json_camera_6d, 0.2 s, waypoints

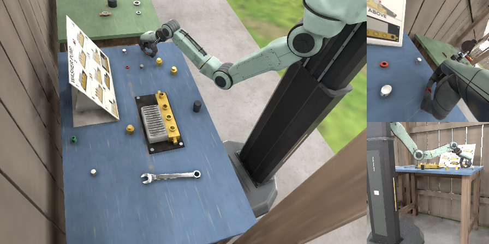R -198 -374 1444, -16 56 81, -73 -62 28, 4, tips 22 38 128, 24 69 131, 8 54 76, -13 50 68. Base. Camera 1817, 11 -59 -80
{"arm": {"position": [-0.198, -0.374, 1.444], "rotation": [-0.664, 0.549, -0.508, -0.730, -0.622, 0.283], "gripper": 0.004, "thumb": [0.022, 0.038, 0.128], "index": [0.024, 0.069, 0.131], "middle": [0.008, 0.054, 0.076], "ring": [-0.013, 0.050, 0.068]}, "base": [0.000, 0.000, 0.000]}

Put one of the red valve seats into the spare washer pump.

{"arm": {"position": [-0.196, -0.379, 1.437], "rotation": [-0.664, 0.549, -0.508, -0.731, -0.621, 0.285], "gripper": 0.001, "thumb": [0.023, 0.045, 0.125], "index": [0.026, 0.063, 0.127], "middle": [0.008, 0.054, 0.076], "ring": [-0.013, 0.052, 0.067]}, "base": [0.000, 0.000, 0.000]}
